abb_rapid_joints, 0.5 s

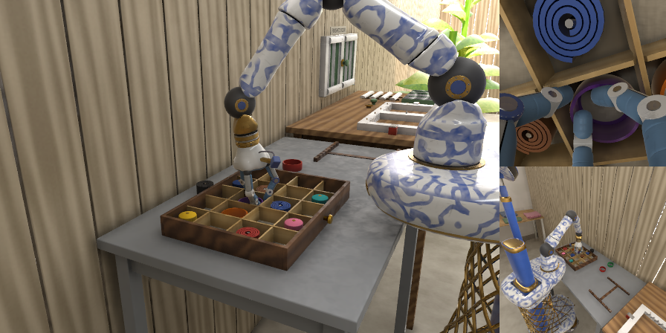R joints 7 47 15 102 -21 44 -2, 490 21 36, -16 -7 -99, 90 39 -17, 19, tips 0 -18 146, 14 9 146, -14 9 146. Torso joints 569. Base. Camera 278 988 458, 22 -92 -32, -97 -23 -2
MoveAbsJ [7.1,47.1,15.4,101.7,-21.1,43.8,-2.2], vmax, fine, tool0;
g_MoveTo 18.6;
Set_thumb [0.0,-18.4,146.4];
Set_index [14.4,8.9,146.2];
Set_middle [-14.3,8.5,146.1];
Set_torso [569.1];
Set_base [0.0,0.0,0.0];

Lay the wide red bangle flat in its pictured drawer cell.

MoveAbsJ [7.1,46.7,15.7,101.1,-20.8,44.8,-2.4], vmax, fine, tool0;
g_MoveTo 21.1;
Set_thumb [0.0,-17.8,146.2];
Set_index [15.9,9.3,146.6];
Set_middle [-16.0,9.3,147.1];
Set_base [-0.1,0.0,0.0];
